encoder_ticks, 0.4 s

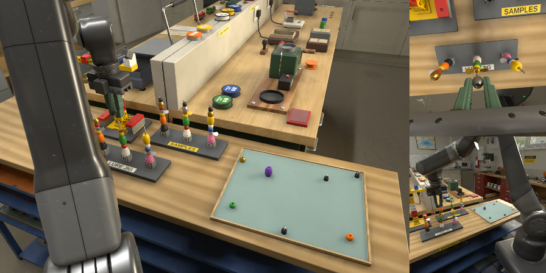R joints -56 36 75 0 69 42, 412 402 197, 0 0 -100, 24 -97 0, 18. Torso joints 462. Base. Camera -19 -256 624, 64 50 -58, 60 -80 -3
1414,2457,2906,2049,2829,2525,18,462,0,0,2048

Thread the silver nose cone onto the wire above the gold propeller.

1412,2459,2903,2051,2829,2526,12,462,0,0,2048
